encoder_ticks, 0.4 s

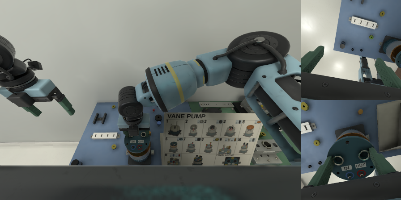R joints 111 1 -110 105 98 -68 100, 313 57 185, 2 -1 -100, 2 -100 1, 76. L joints 132 73 -110 126 -74 94 -127, 325 338 324, 0 -2 -100, 3 -100 2, 110. Torso joints 517. Base. Head 0 46. Camera 93 0 623, 70 0 -72, 0 -100 0
3310,2056,797,3244,3157,1270,3182,76,3545,2881,797,3479,1203,3118,605,110,517,0,0,2048,2048,2570

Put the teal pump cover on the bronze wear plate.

3297,2054,788,3240,3146,1278,3185,66,3544,2882,797,3478,1203,3118,603,110,517,0,0,2048,2048,2569
